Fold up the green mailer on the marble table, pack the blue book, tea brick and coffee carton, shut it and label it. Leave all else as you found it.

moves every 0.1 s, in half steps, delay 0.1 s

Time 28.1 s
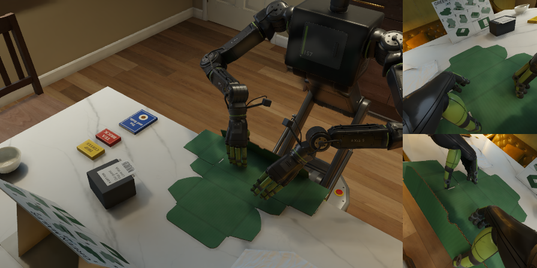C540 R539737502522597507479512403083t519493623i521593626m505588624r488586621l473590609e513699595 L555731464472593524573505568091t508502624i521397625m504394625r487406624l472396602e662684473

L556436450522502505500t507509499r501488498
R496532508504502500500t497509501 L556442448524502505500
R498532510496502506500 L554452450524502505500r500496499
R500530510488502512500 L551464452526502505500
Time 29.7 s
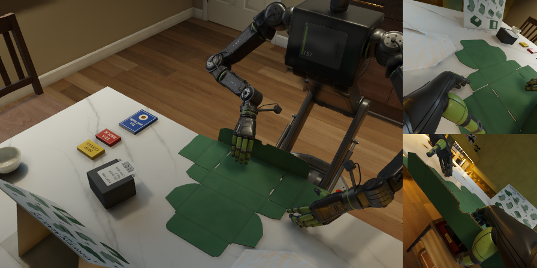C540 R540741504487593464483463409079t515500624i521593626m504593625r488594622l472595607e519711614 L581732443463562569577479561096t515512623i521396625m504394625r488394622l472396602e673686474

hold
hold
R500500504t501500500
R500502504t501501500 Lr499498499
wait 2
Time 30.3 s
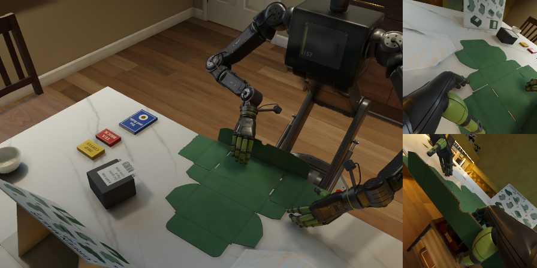C540 R540741504487593465483463409079t515500624i521593626m504593625r488594622l472595607e519711614 L581732443463562569577479561096t515512623i521396625m504394625r488394622l472396602e673686474

R513470526502504498500t500497500i500503500m500503500r500503500l500502499 L500480504492498494500
R521440547506506496500t500486499i500510500m500513500r500511500l500508496e484482510 L500464508486496490500
R505418540510512494500r500510500e472470487 L502470510478496485500r500501500
R479412523516518490500t500491498r500507500 L502490512475494481500
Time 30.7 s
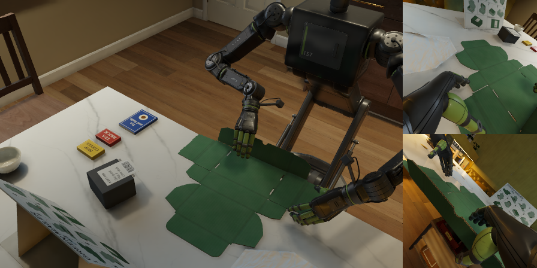C540 R542735509488594467480465408086t515496625i521597626m504597626r488597622l472596607e517710616 L581728443464567565575479563096t515512623i521396625m504394625r487392621l472396602e675682474

R462418511520520489500i500504499r500505500l500504497 L500498514473492479500
R450432504520520489500r500503500 L500500514471494479500
R434456502518518491500 L502500514471494481500
R418476502518518491500 L502500514473494481500
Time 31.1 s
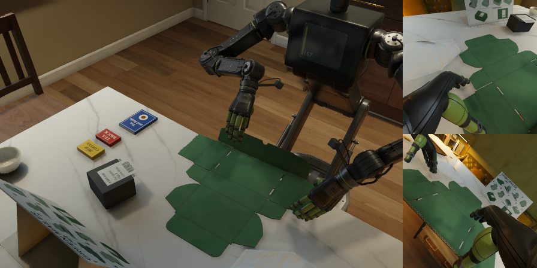C540 R535718513492598481464479409096t515488623i521605624m504606625r487607622l473602604e511702608 L581728445473584548568481571096t515512623i521396625m504394625r487393621l472396602e679676472

R406492499516518490500 L500500514473494479500
R400502495514516492500 L500500514473492479500e488480494
R400510495514516492500 L500500514471492479500
R406514495514516494500 L500500514471494479500
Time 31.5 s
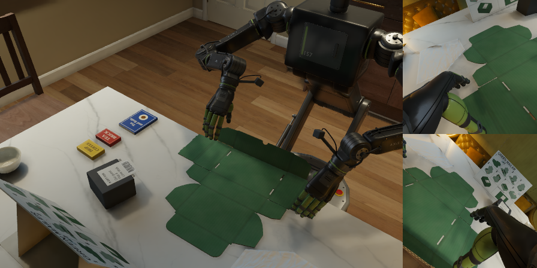C540 R515716512498600495452494412096t515487623i521606624m504606625r487607622l473601604e508695606 L582729447485595528562487577096t515512623i521396625m504394625r487393621l472396602e678672471

R424526496510512496500 L500502514473494481500
R446540496506506496500 L500502512475494481500
R464556497502504498500 L500500510480496487500
R480562497 L500498506490498494500
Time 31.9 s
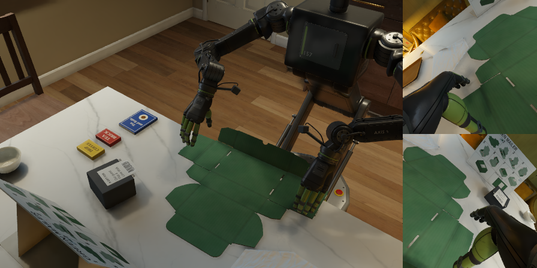C540 R498722512502600503445504417096t515487623i521606624m504606625r487607622l473601604e507693605 L582730449499600507557494582096t515512623i521396625m504394625r487393621l472396602e673671470

R492540500
hold
hold
hold
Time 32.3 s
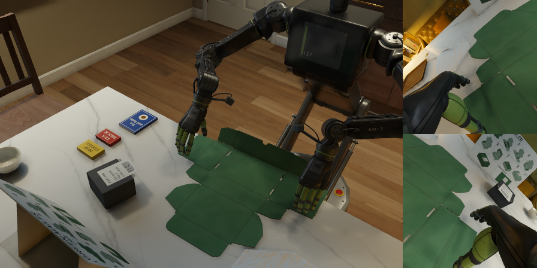C540 R495731511503600503444504417096t515487623i521606624m504606625r487607622l473601604e508696605 L582730449502600503556496583096t515512623i521396625m504394625r487393621l472396602e672671470

hold
hold
hold
R502496500
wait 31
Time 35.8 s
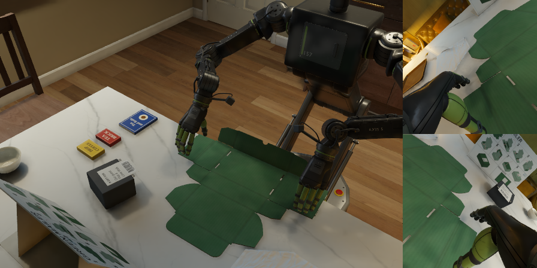C540 R495731511502600503444504417096t515487623i521606624m504606625r487607622l472603603e508696605 L582730449502600503556496583096t515512623i521396625m504394625r487393621l472396602e672671470

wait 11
R500514502 L502514504
R500530502 L502530506498500500500
R500536500500498502500 L500538506
R500532500 L500534504
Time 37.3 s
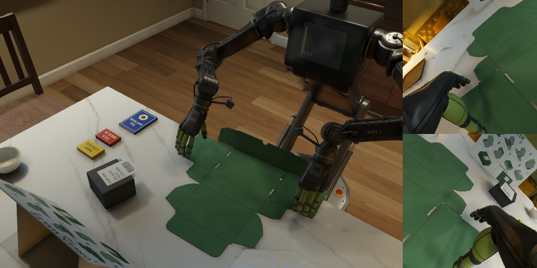C540 R495735511502600503444504417096t515487623i521606624m504606625r487607622l472603603e509697606 L582735450502600503556497583096t515512623i521396625m504394625r487393621l472396602e671673470

R500518502 L502520504
hold
hold
hold
hold
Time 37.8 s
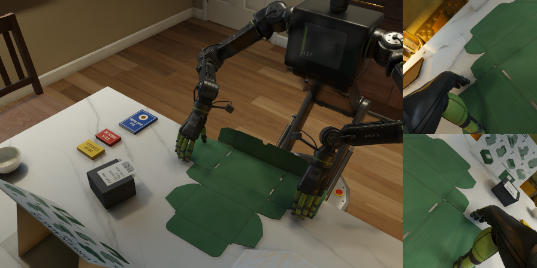C540 R495739511501600503444503417096t515487623i521606624m504606625r487607622l472603603e510699606 L582739450502600502556497583096t515512623i521396625m504393625r487393621l472396602e671675471

hold
hold
hold
Lm499500500
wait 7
Lm500501500
hold
hold
hold
hold
Lm501500501
L500500502
R502500502
hold
R500502500
R500502500
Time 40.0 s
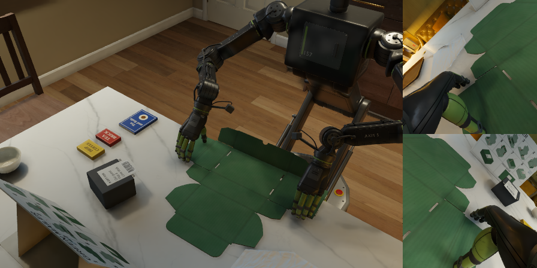C540 R495739511501600503444503417096t515487623i521606624m504606625r487607622l472603603e510699606 L582739450502600502556497583096t515512623i521396625m504394626r487393621l472396602e671675471

hold
R502502502
hold
R504502506 L502502504m500500499
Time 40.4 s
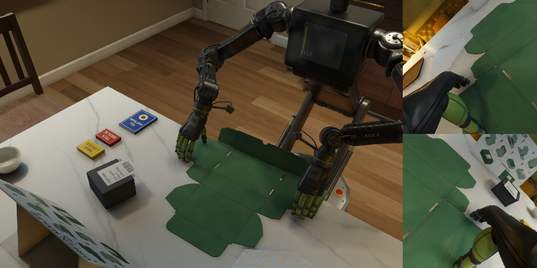C540 R495740511501600503444503417096t515487623i521606624m504606625r487607622l472603603e510699606 L582739450502600502556497583096t515512623i521396625m504394626r487393621l472396602e671675471

R508502512500502498500 L502502506502504500500
R511500518500504498500 L504500508502506500500
R513500520502506498500 L504500508
R513500520m500497501 L504500508500504500500
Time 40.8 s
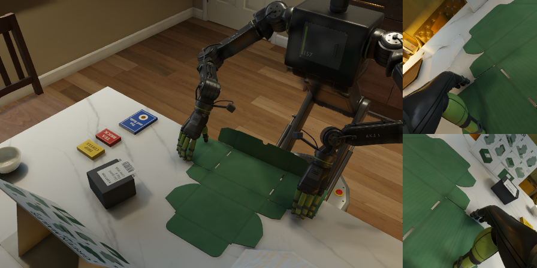C540 R497740513502600502443503418096t515487623i521606624m504609625r487607622l472603603e510700609 L583739451502600502558497582096t515512623i521396625m504393625r487393621l472396602e672675471

R513500518500504498500m500496500 L504500506500506500500m501502501
R513500518500504500500 L504500506
R511500518502504500500m500496500 L504500508502504500500
R511500518502504498500m500497501 L504500508502504498500m501503501
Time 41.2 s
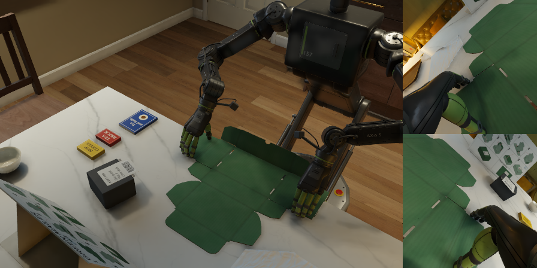C540 R499740517502600502440503420096t515487623i521606624m504607625r487607622l472603603e510701612 L583739452502600502560497580096t515512623i521396625m504392625r487393621l472396602e673675471

R513500518500504498500 L504500506502504498500m501504501
R510500516500504498500 L504500506
Rm500497501 L504500504502502500500m501505501
hold
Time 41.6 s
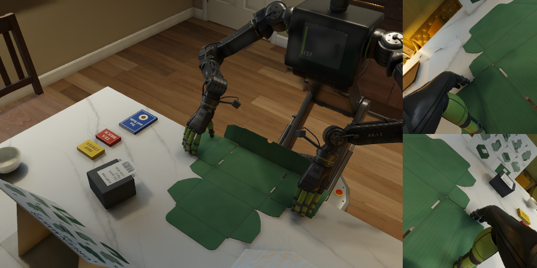C540 R501740520502600502438503422096t515487623i521606624m504607625r487607622l472603603e511701615 L584739453502600502562497578096t515512623i521396625m504392625r487393621l472396602e674675471

R502500502502500500500 Lm500505501
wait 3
Lm500505501
hold
Rm499496501
hold
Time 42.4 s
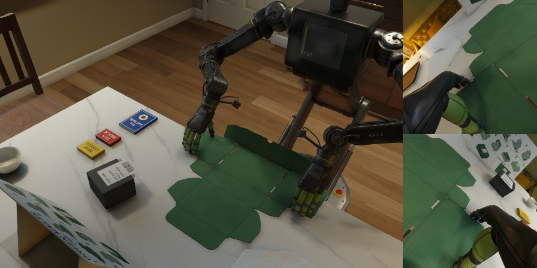C540 R501739520502600502438503422096t515487623i521606624m504606625r487607622l472603603e511701615 L584739453502600502562497578096t515512623i521396625m504394625r487393621l472396602e674675471

Lm499504501
hold
hold
hold
L502502502
hold
hold
Rm500497501
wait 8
R502494500t500503501i500499500r500499500l500499501 L500496502
R504458500500498500500t500511502i500488501m500499500r500488500l500496502 L488470504502500502500
R508418500494498502500t500511502i500491501m500501500l500494503 L468446507504504508500m500502501
R526402511486494508500i500493500m500502499r500490500l500493503 L441456518510508516500m500498500
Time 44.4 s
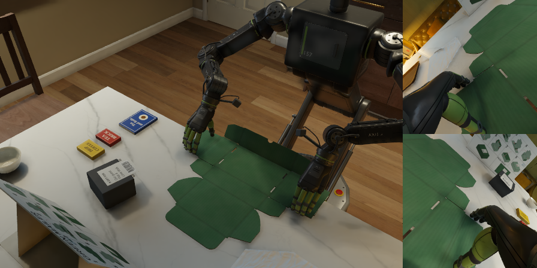C540 R502736520502600502438503421096t515490623i521602625m504604626r488604622l472601604e510700614 L583737453501600503562497578096t515512623i521396625m504397626r487393621l472396602e674674471

R547408521480490511500t500501500i500499500r500498500l500497502 L419480532513510524500m500497499
R561424524476490511500t500508501i500496501m500497500 L411496537513510528500m500497499e454518501
R571438520472490513500t500502500i500498500m500496500r500499500l500499501 L411496535511510528500
R584456513472488513500t500501500i500499500m500493500r500500499l500499500 L425498530511510524500
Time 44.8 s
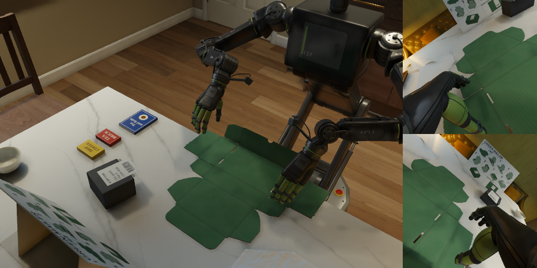C540 R510717523495599488443487419087t515498625i521595625m504606625r488595622l472596606e508697620 L566731459485598512568501573096t515512623i521396625m504395625r487393621l472396602e666676470

R594474505472488513500t500509500i500494500m500497500r500499500 L441498524509508518500
R600488501470488515500t500499500i500501500m500496500e526536505 L462498515506504512500
R598494499470488515500i500501500m500495500 L480498507502502508500
R584504497474488513500l499503499 L494500504
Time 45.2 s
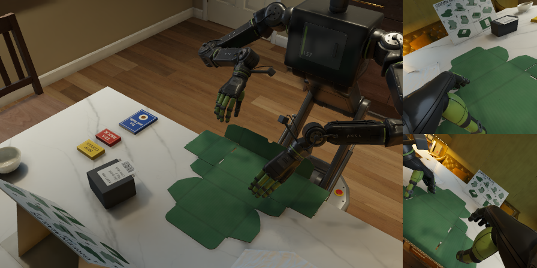C540 R529710523486593465453462420075t515506625i521590626m504600625r488594622l473592608e512702623 L551731464473594519572506569096t515512623i521396625m504394625r487393621l472396602e659680471

R564516494476490511500m500495500 L502506502
R538532491480492509500t500509500i500495500m500499500 L502518502
R518544489482492507500t500498500i500501500 L502532502
R506552486484492508500t500506500i500496500m500498500 L500532502
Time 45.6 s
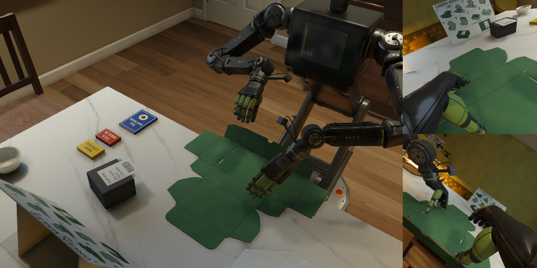C540 R543714521481583447463444425077t515502625i521593626m504594625r488594622l472595607e520712626 L550733465471594520572507569096t515512623i521396625m504394625r487393621l472396602e658681472

R500552488486494508500t500495499i500502500m500499500 L500524500
R500532492i500501500 L500510502
R502510498 L502502502
hold
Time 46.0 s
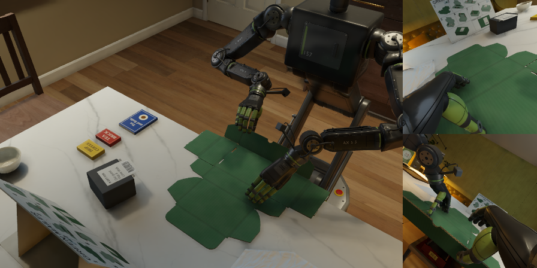C540 R544724518479577439469436430076t515502625i521592626m504593625r488594622l472595607e525715632 L550738465472594520572507569096t515513623i521396625m504394625r487393621l472396602e658684473

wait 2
L502506502
L502512502
L502516502r500500501
L502520502
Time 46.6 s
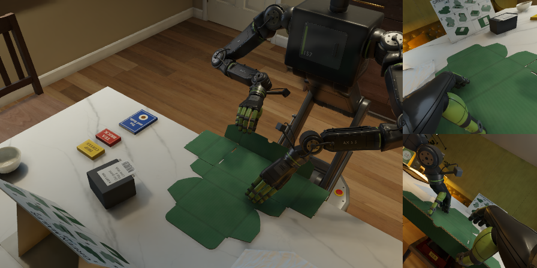C540 R544724518480577439469436430078t515500624i521593626m504593625r488594622l472595607e525715632 L550738465471594520572508569096t516513623i521396625m504394625r488393621l472396602e657684473

L504524502
L504526504t499498501
hold
Lt498497501
Lr498500500
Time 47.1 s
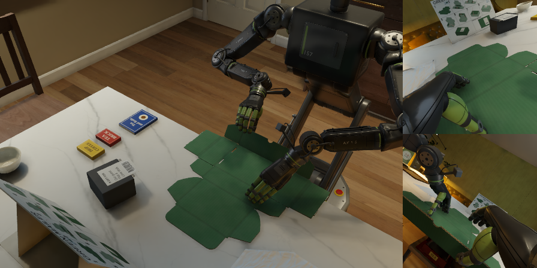C540 R544724519479576439469436430078t515500624i521593626m504593625r488594622l472595607e525715632 L550738464471594519572508569096t516513623i521396625m504394625r489393622l472396602e657684473

L504524504502500500500t497497501
hold
Lr498500500
R496500496502498500500 L504526504t497496501
R485502478512494492500e469478473 L504528504m501500500
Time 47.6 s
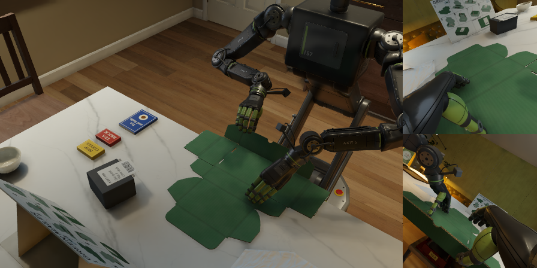C540 R544724519479577439469436430078t515500624i521593626m504593625r488594622l472595607e525715632 L550738464471594520572508569096t516513623i521396625m504393625r488393621l472396602e657684473

R473506459524490485500 Lt497496501r497500500
R471508453529486483500 Lt497496501
R473510459531486483500 Lr497501501
R479514467531488483500t499502501 Lt497495501
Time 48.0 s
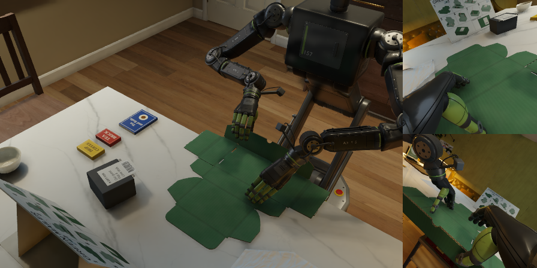C540 R540725512491586450469450419080t516498624i521593626m504593625r488594622l472595607e517708624 L550738465471594520572507569096t515513623i521396625m505393625r488392621l472396602e657684473

R485518474531490483500t498503501 Lm499500500
R487522476533490483500t498504501
R487524476533490483500t498506501 Lr498502500
R489526476532490485500 Lt497494502
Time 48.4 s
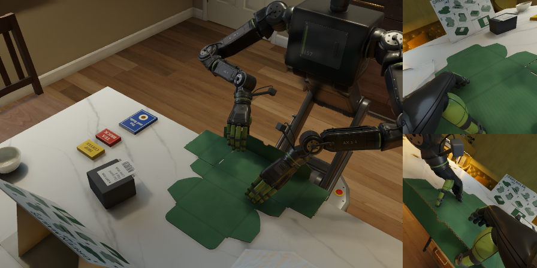C540 R537729507506596471472474408082t516496624i521593626m504593625r488594622l472595607e510700613 L550738465471594520572507569096t515513622i521396625m504393625r487392622l472396602e657684473

R489528478532490487500t497507501
R489528482530492487500t497508501 Lr498502501
R490528484528494489500t496509501 L504528502
R492528488524496493500t496510501 Lr498503502
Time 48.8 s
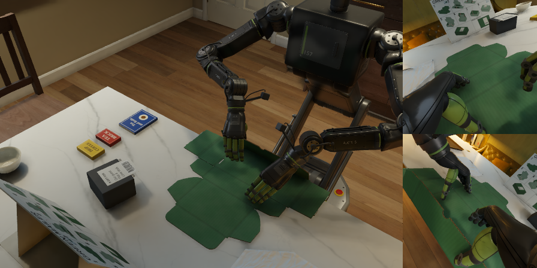C540 R536734504519598496477500403082t517496624i521593626m504593625r488594622l472595607e509695602 L550738465471594520572507569096t515513623i521396625m504394625r487392621l472396602e657684473

R494528492518498495500t496511500
R496522496510500496500t496511500 Lt497493502r499503501
Rt496510500
hold
